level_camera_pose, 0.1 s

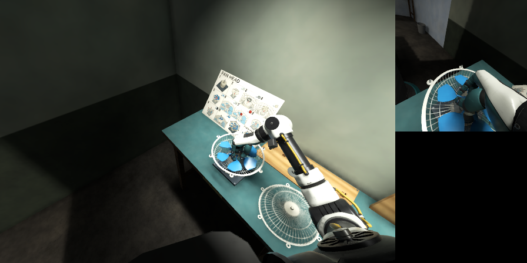R 169 590 403, -15 96 -25, -92 -5 38, 0, tips 14 38 124, 16 56 126, 7 44 65, -9 41 58, -21 38 54. Base. Head -15 46. Camera 708, 0 72 69, 100 0 0
R542647351485596475408495538000t500500500i500500500m500500500r500500500l500500500 B500500500 E500500

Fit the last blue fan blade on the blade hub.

R542648351485596475408495538006t501494500i499506500m500500505r500500502l500500503
